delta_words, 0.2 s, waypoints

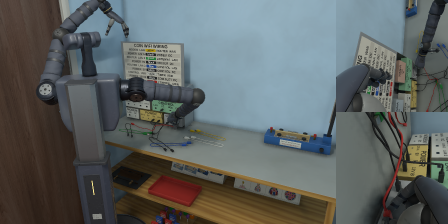R 32 794 1882, 33 72 62, -88 -1 48, 0, tips 17 38 124, 17 58 125, 7 45 63, -10 43 56, -22 42 51. L -315 148 1766, -17 97 15, -98 -14 -15, 96, tips 15 12 123, 21 -106 124, 4 -106 125, -13 -107 122, -28 -104 102. Base. Camera 1599, -1 35 94, 100 3 0

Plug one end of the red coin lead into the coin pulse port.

R right 8 away 8 cw 1 tipright 1t502531485i505469483m500500500r500499500l500500500 L right 2 down 1 away 2 tipaway 0t500500500i500500500m500500500 B500500500
